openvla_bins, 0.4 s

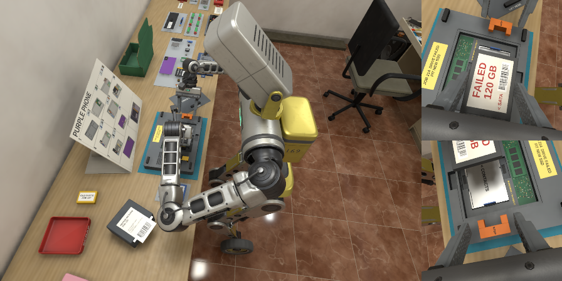R -113 -138 1162, -12 91 40, -99 -15 3, 64. L -128 -37 1057, 1 -1 100, 99 13 -1, 69. Base. Camera 951, 6 -57 -82

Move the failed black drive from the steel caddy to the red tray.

128 116 63 126 144 151 149 101 163 70 130 115 111 141 128 128 128
